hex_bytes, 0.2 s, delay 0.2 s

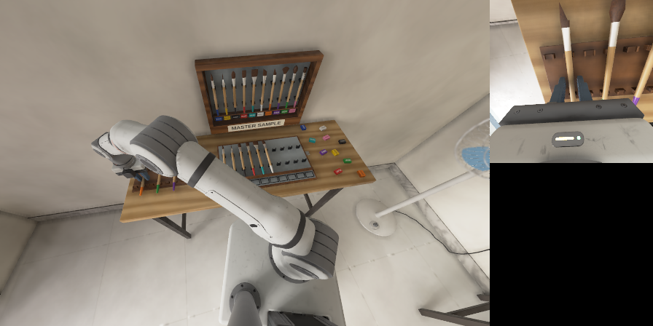R -453 643 350, 0 100 -1, 99 0 16, 22. Base. Camera 655, 0 83 56, 100 0 0

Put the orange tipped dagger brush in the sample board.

800800800800800800FF2800800800
